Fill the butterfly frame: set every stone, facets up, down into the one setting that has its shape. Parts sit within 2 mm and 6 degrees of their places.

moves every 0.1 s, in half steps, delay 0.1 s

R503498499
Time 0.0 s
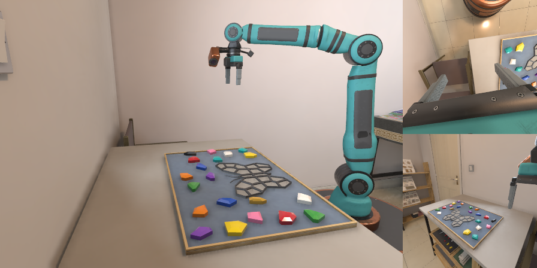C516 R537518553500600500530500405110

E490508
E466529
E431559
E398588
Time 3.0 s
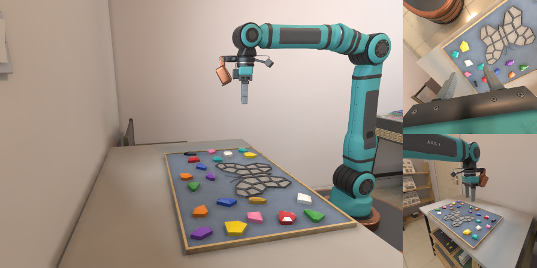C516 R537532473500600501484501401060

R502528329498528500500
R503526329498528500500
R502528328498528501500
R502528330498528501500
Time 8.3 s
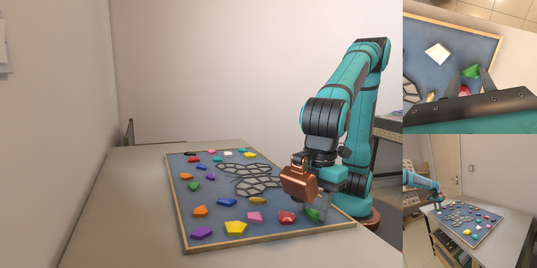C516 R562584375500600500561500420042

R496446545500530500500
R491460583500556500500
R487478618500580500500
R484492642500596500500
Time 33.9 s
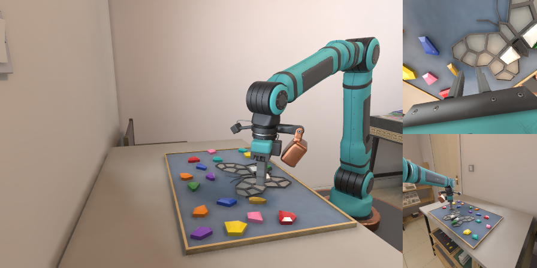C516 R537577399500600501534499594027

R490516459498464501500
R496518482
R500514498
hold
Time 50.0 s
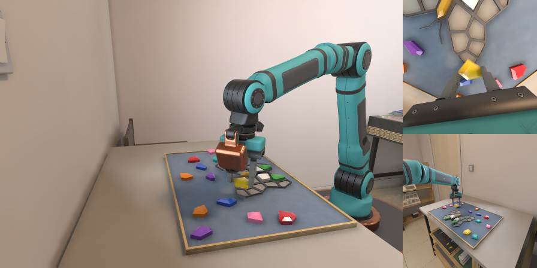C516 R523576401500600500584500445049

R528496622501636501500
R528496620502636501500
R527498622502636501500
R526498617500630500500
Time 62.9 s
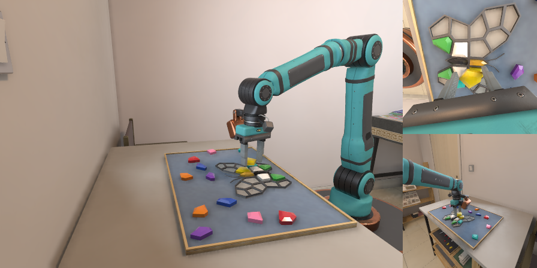C516 R538576433500600500408500460054

R489508432500592500500
R492516458498560500500
R496522480
R499520494
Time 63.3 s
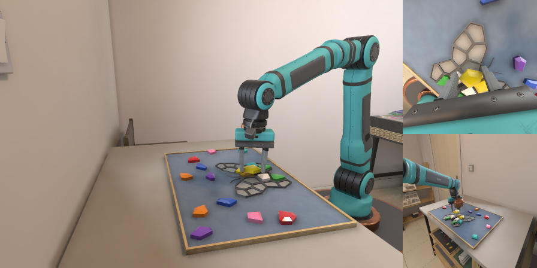C516 R535577420500600501401500516054

hold
hold
hold
hold
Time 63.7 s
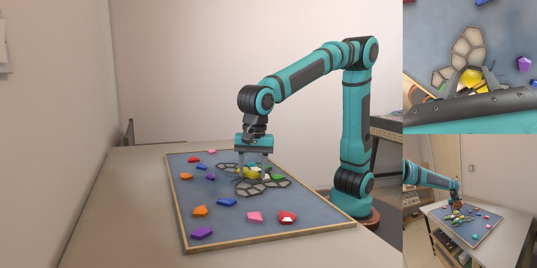C516 R535580419500600500402500521054

hold
hold
R501496504
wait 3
R500510502
R500522502
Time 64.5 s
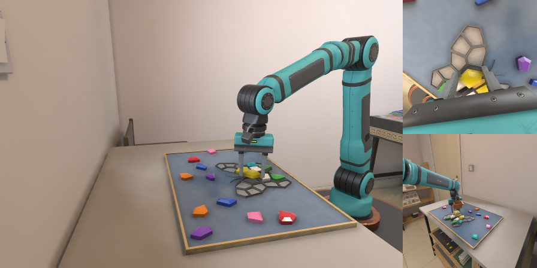C516 R535580419500600500402500521054

R500528502
R500522502
hold
R502504502500500500510
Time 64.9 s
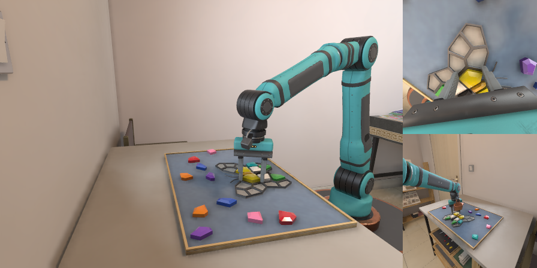C516 R535584419500600500402500521054

R502500502500500500505
hold
hold
R500494502
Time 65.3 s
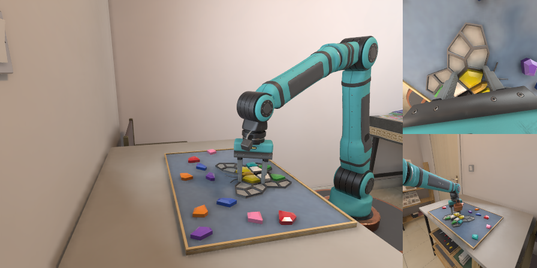C516 R535585419500600500402500521059

R500476502
R498458502500498500500
R485450505500486500500
R465458509500466500489
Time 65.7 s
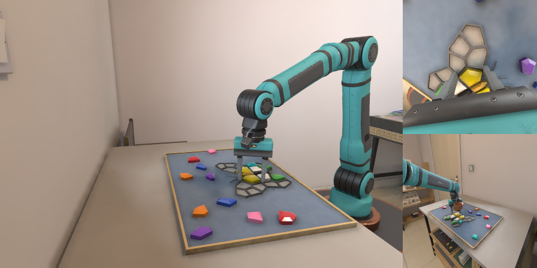C516 R535582419500600500402500521059

R430474516500434500500
R398486520500406500500
R377494526500388500500
R370498529500382500500
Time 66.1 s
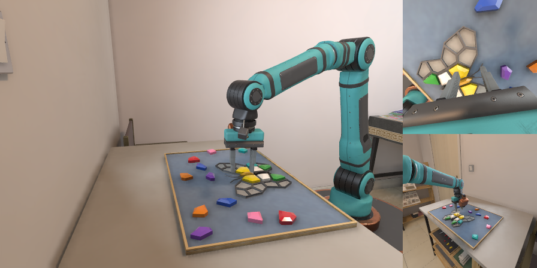C516 R525577421500600500401500490048

R370498528499380502500
R371498529499378502500
R369498529499378502500
R374500528499382501500
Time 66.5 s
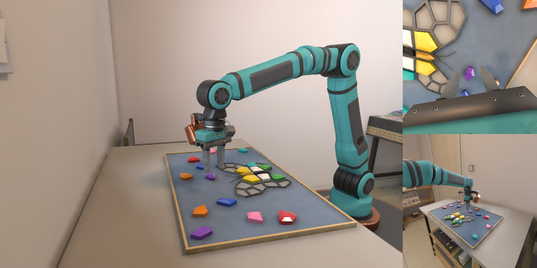C516 R503577426501600500430500428048

R395504523498402501500
R424510517501428502500
R459516509501460502500
R483518505500482502500
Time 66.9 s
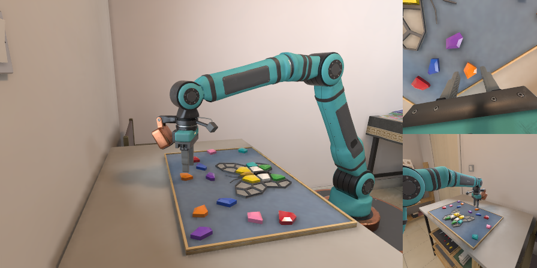C516 R484578430501600500483500401048

R498514502
hold
R502500500
hold
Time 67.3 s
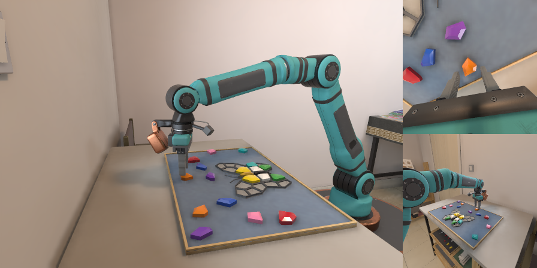C516 R482581430500600500491500400048

hold
hold
R502510502
R502522500
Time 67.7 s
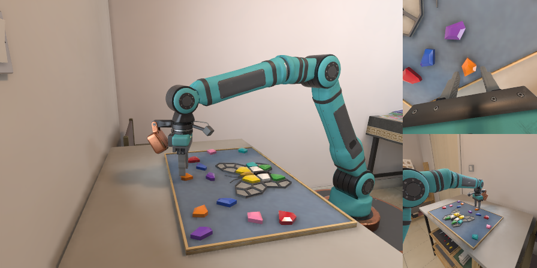C516 R482581430500600500491500400048

R502528500
R502522500
hold
R502502502500500500460
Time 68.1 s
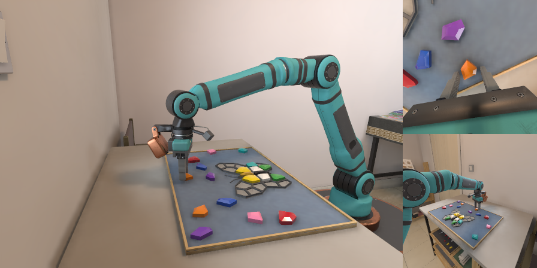C516 R482585430500600500491500400048

R502498502500500500460
R500496502500500500462
hold
R500494500
R502476500
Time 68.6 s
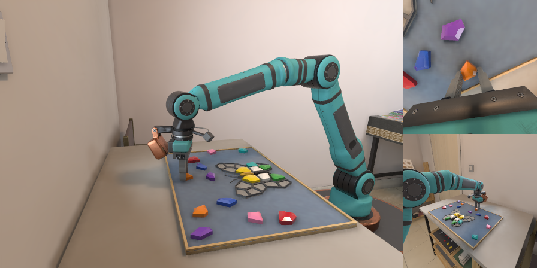C516 R482585430500600500491500400034

R506456501
R521442510500506500500
R544444520500514500500
R584462538500526500500
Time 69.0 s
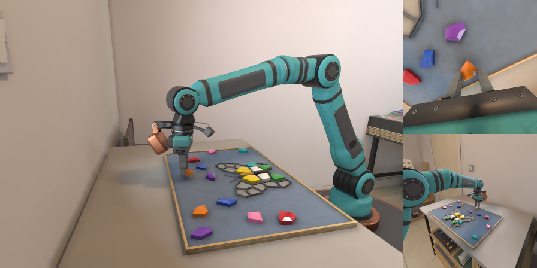C516 R483580430500600500490500400034

R620478554500534500500
R644490564500542500500
R654496569500544500500
R655498568500546500500
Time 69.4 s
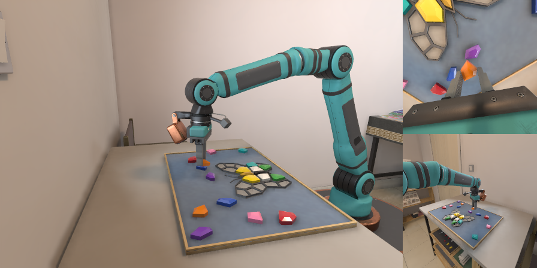C516 R499576438500600500473500404034

R649500566500544500500
R623504553500536500500
R591512541501526497500
R551522523501514497500
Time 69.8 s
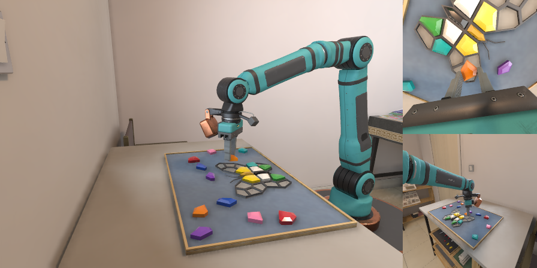C516 R524576448499600500449499414034

R522524512
R507518503500502500500
hold
hold
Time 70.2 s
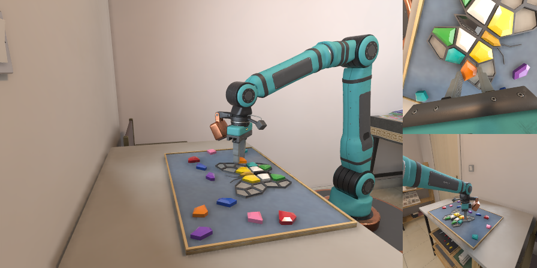C516 R530580451500600500444500417034

hold
R503508501
R503520501
R503526501
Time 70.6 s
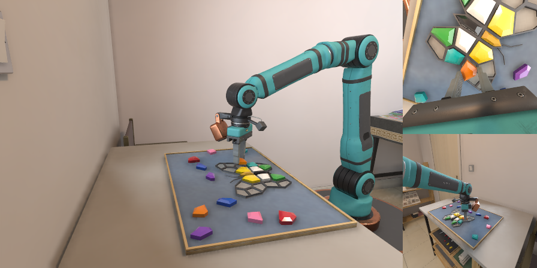C516 R530581451500600500444500417034

R501522502
R501512502
R501504502500500500510
R501504502500500500505
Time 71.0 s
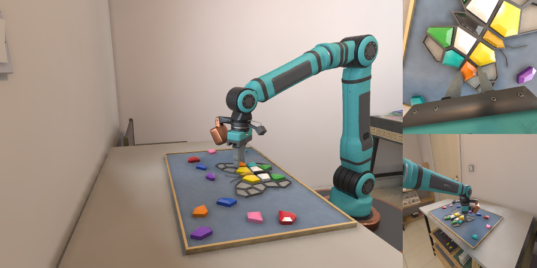C516 R530584451500600500444500417034

hold
hold
R503494501
R502476499
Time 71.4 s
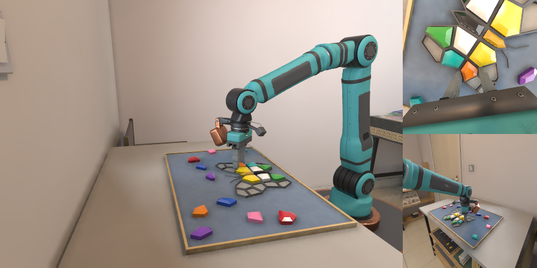C516 R530585451500600500444500417039

R498458501500498500500
R486450507500486500500
R466458518500466500516
R433474532500434500500
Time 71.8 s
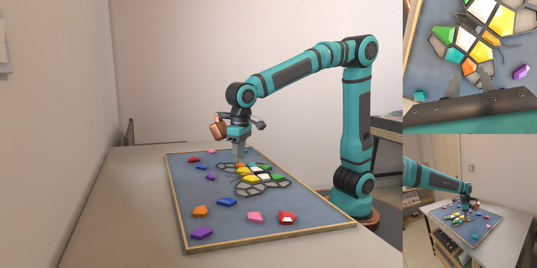C516 R529579452500600500447500415042

R403488547500404500500
R383496556500386500500
R375498559500378500500
R376498560500376500500
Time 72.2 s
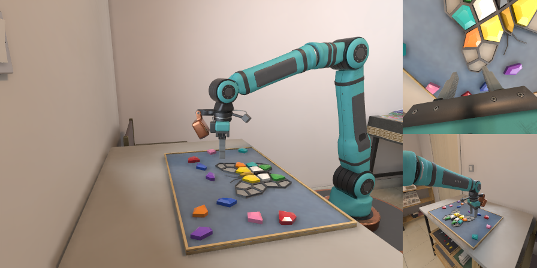C516 R513577459501600500498500400055

R380498556500380502500
R403504548500402502500
R430510534499428502500
R461516520499458502500
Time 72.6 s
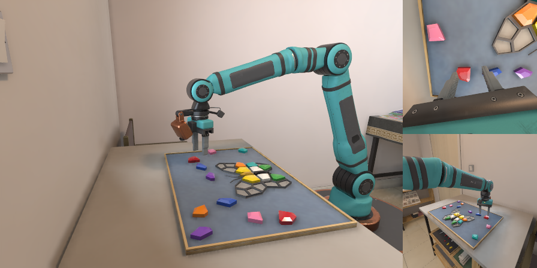C516 R494578468500600500559500419055

R483520509
R497514503
hold
hold
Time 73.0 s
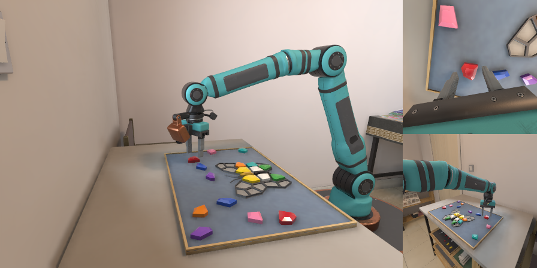C516 R490581470500600500569500428055

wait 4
R501498499
hold
hold
R501510499
R503522500
R503528500
